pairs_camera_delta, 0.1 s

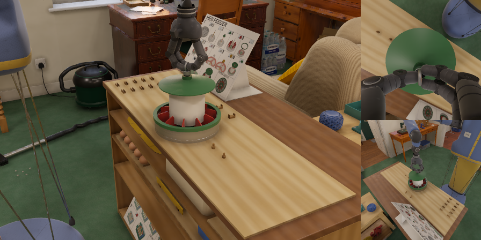R 22 -172 1379, 1 89 45, -81 -25 53, 1, tips 0 -13 157, 15 9 159, -15 10 160. Base. Camera 706, -1 -89 -46

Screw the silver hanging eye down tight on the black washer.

position x=+1 y=+1 z=+0 rotation rx=+0.6 ry=+19.1 rz=+9.9 grip=-1 thumb thumb_x=+0 thumb_y=+9 thumb_z=-7 index index_x=+0 index_y=-10 index_z=-6 middle middle_x=+0 middle_y=-10 middle_z=-6 | base forward=+0 left=+0 turn_left=+0.0
